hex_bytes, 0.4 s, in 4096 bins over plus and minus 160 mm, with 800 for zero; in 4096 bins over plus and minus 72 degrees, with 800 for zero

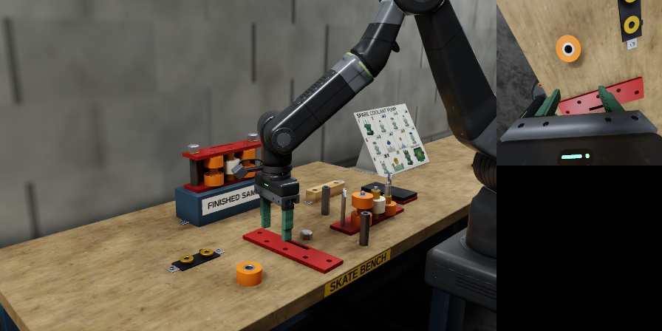R 59 407 953, 1 100 0, -49 0 87, 74. Base. Camera 504, 0 26 96, 100 1 0

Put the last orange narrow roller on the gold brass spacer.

BA371E95B800800800544800800800
